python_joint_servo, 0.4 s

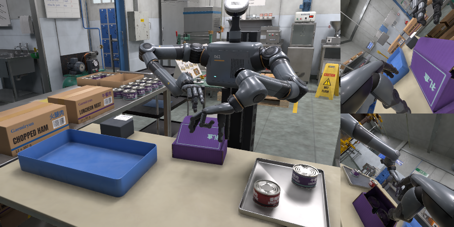R joints 76 72 -99 126 -36 -36 120, 533 3 1018, 56 39 -73, 54 50 68, 48, tips 17 18 124, 29 101 125, 6 63 125, -13 40 66. L joints 54 41 -29 74 90 -65 -53, 720 135 987, 27 -19 -94, -24 94 -26, 90, tips 17 6 124, 28 -100 125, 6 -100 125, -13 -40 67. Torso joints 635. Base. Camera 1543 490 1371, -80 -50 -32, -52 85 -2
right.servo_j([1.321, 1.255, -1.730, 2.199, -0.636, -0.636, 2.095])
right.gripper.move(0.048)
right.move_thumb(0.017, 0.018, 0.124)
right.move_index(0.029, 0.101, 0.125)
right.move_middle(0.006, 0.063, 0.125)
right.move_ring(-0.013, 0.040, 0.066)
left.servo_j([0.949, 0.715, -0.513, 1.292, 1.578, -1.126, -0.933])
left.gripper.move(0.090)
left.move_thumb(0.017, 0.006, 0.124)
left.move_index(0.028, -0.100, 0.125)
left.move_middle(0.006, -0.100, 0.125)
left.move_ring(-0.013, -0.040, 0.067)
torso.move(0.635)
base.move(0.000, 0.000, 0.000)

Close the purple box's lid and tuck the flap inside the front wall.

right.servo_j([1.097, 0.979, -1.667, 2.098, -0.814, -1.114, 2.209])
right.gripper.move(0.040)
right.move_thumb(0.017, 0.022, 0.124)
right.move_index(0.028, 0.101, 0.125)
right.move_middle(0.006, 0.055, 0.125)
left.servo_j([1.014, 0.675, -0.576, 1.217, 1.518, -1.140, -0.932])
left.gripper.move(0.089)
left.move_index(0.029, -0.099, 0.124)
